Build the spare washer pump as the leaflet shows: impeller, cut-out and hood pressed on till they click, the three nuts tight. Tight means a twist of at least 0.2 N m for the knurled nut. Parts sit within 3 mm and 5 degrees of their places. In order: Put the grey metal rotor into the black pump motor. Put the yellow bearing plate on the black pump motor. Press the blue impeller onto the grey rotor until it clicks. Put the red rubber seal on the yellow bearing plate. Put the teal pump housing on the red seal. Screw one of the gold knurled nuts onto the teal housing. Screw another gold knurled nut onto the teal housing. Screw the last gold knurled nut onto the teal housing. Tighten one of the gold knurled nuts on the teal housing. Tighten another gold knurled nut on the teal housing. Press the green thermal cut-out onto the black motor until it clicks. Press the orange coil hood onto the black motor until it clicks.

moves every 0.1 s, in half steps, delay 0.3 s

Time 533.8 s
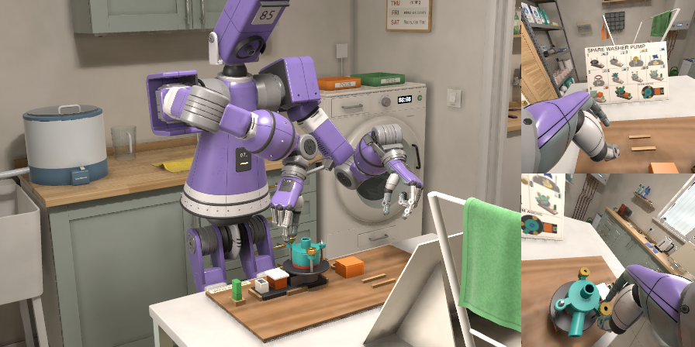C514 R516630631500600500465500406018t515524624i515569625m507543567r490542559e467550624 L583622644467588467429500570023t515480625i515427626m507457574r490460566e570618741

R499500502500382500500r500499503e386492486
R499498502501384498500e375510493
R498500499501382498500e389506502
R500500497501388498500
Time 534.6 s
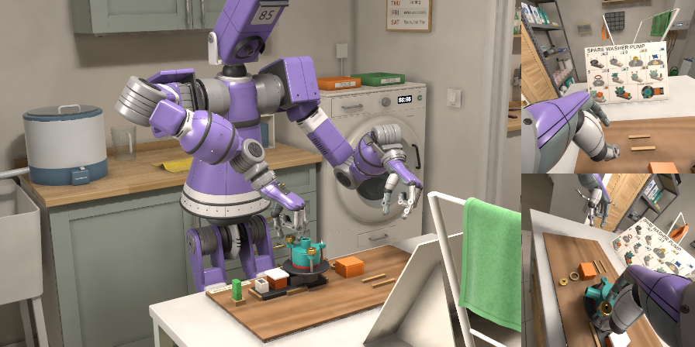C514 R515631631499600499595500470018t515524624i515570625m507543574r490540566e432544620 L583622644467588467429500570023t515480625i515427626m507457574r490460566e570618741

R500502500502482501500
R501500498502482501500
R500500500500480500500
R500500500500480500500e521474506
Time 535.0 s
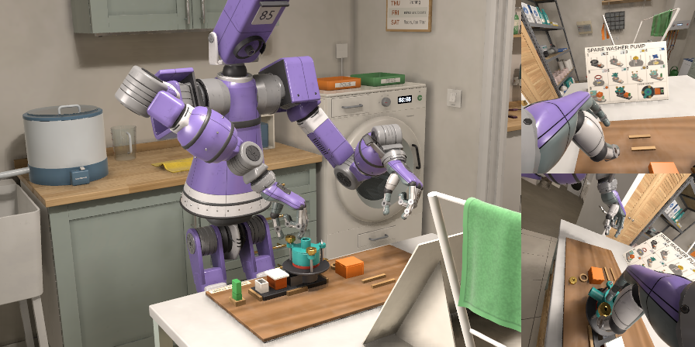C514 R516630631501600499599499487018t515524624i515570625m507543574r490540566e432539621 L583622644467588467429499570023t515480625i515427626m507457574r490460566e570618741

R500500500500480500500e523476506
R498500499500480500500e519480505
R500500500500480500500e513490503
R501500498500478500500
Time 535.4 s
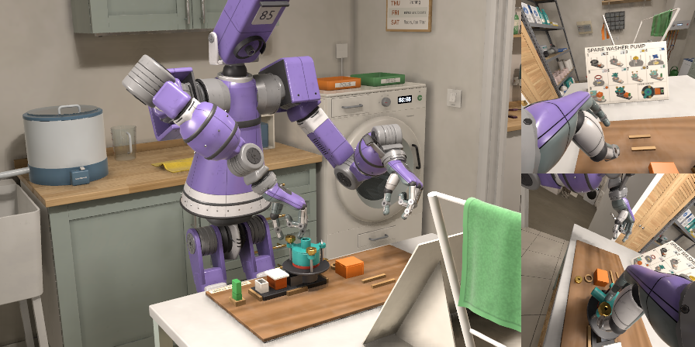C514 R516630631500600500600500502018t515524624i515570625m507543574r490540566e436533622 L583622644467588467429499570023t515480625i515427626m507457574r490460566e570618741

R503500500500472500500e466550488
R499502502500468500500
R499498502500466500500
R497502500500466500500
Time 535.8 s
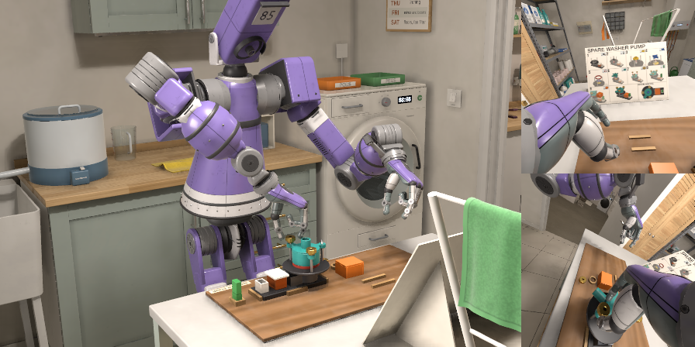C514 R516630631500600499599500517018t515524624i515570625m507543574r490540566e438532622 L583622644467588467429500570023t515480625i515427626m507457574r490460566e570618741

R500500500500466500500
R500500500500466500500
R500500500500454500500
R498500499500426500500e533542493
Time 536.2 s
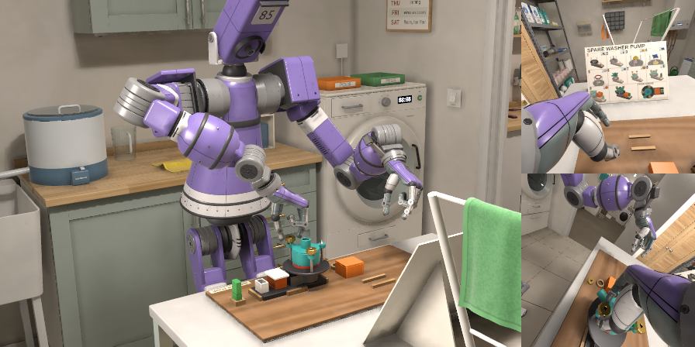C514 R516630631500600500593500537018t515524624i515570625m507543574r490540566e431545620 L583622644467588467429499570023t515480625i515427626m507457574r490460566e569618741

R500502500500396500500
R503500500500382500500e592532496
R502500501499382502500
R502498501499388502500e604508511
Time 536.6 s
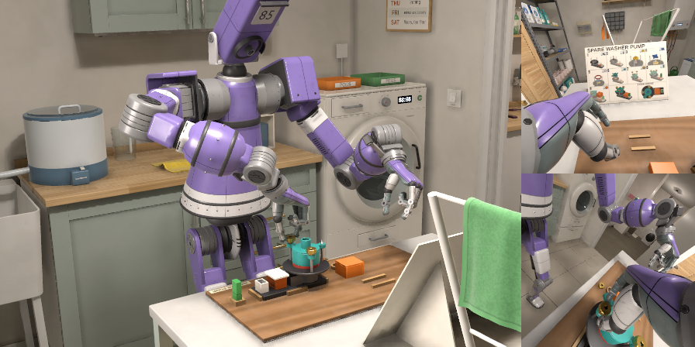C514 R515630631500600500568500573018t515524624i515570625m507543574r490540566e432553619 L583622644467588467429499570023t515480625i515427626m507457574r490460566e570618741

R502502501499404502500
R501506498499428502500
R500510500499456502500
R498508499499480502500
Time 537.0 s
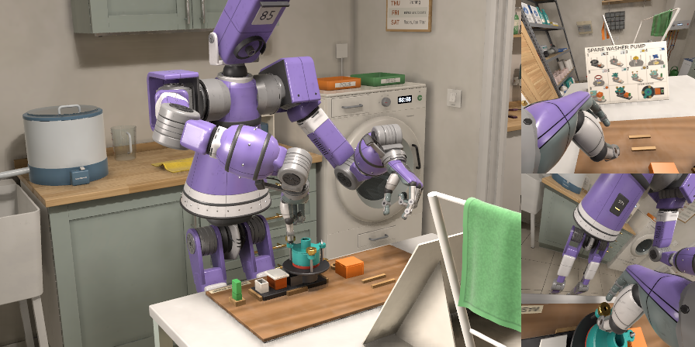C514 R515630631501600500503500600018t515524624i515570625m507543574r490540566e451559619 L583622644467588467429499570023t515480625i515427626m507457574r490460566e570618741

hold
hold
R500500500497500500500
hold
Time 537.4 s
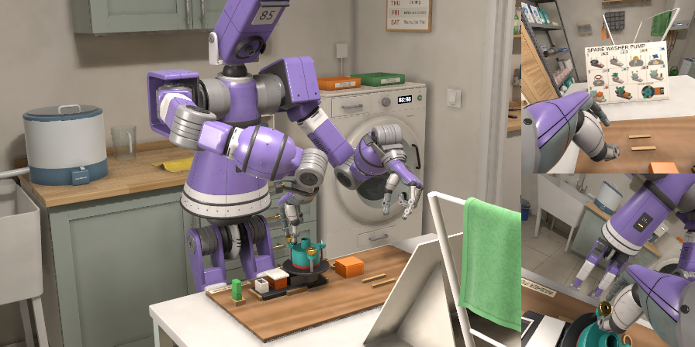C514 R516631631501600501467499594018t515524624i515570625m507543574r490540566e460560621 L583622644467588467429499570023t515480625i515427626m507457574r490460566e570618741

hold
R500500500500502500500t500504500i500495500
R500498500t500505500
R500498500500504500500i500495500
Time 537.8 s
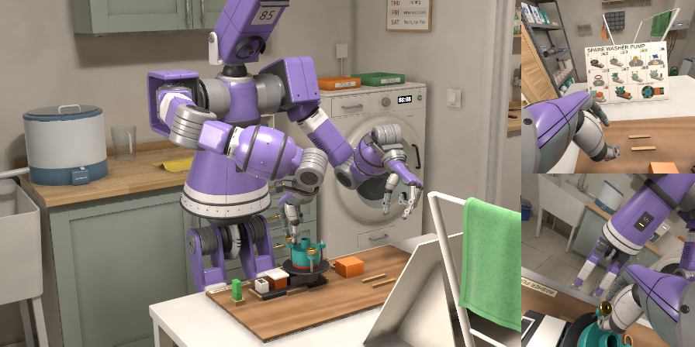C514 R516631631500600500467501594018t515524624i515570625m507543574r490540566e460560621 L583622644467588467429499570023t515480625i515427626m507457574r490460566e570618741

Rt500504500i500495500
R500500500500504500500t500499500i500497500
R500500500500504500500t501504499i501495499
R500500500500504500500t501509498i501492497m500500498r500500498
